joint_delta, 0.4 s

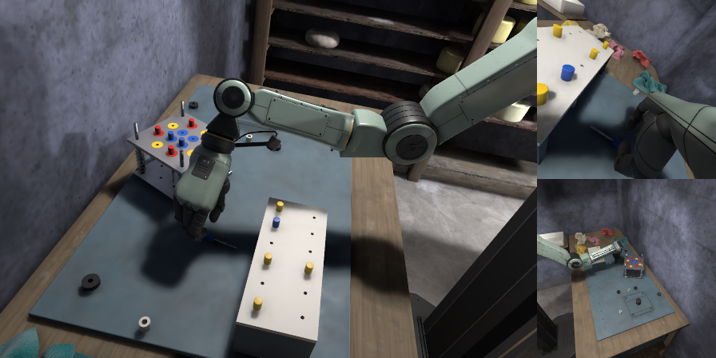R joints -7 34 66 34 -86 -67, 687 201 929, 0 0 -100, 24 97 0, 11, tips 22 35 129, 24 78 131, 8 52 89, -13 49 80. Torso joints 732. Base. Camera 547 664 1493, 5 -75 -66, -98 -17 12

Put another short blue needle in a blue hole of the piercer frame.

R501505438506540454501t500500500i500500500m500500500r500500499 B500500500
